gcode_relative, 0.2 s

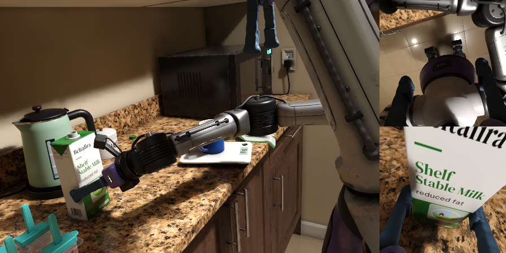R 677 116 74, 88 15 -45, 16 -99 -1, 88. L 306 -44 364, 0 0 -100, 0 -100 0, 100. Camera 105 550 409, 51 -80 -30, -85 -51 -9

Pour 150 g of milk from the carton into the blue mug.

T1 G91 G1 X-22.6 Y-1.2 Z-0.2 A0.1 B0.1 C-2.3 S84.0
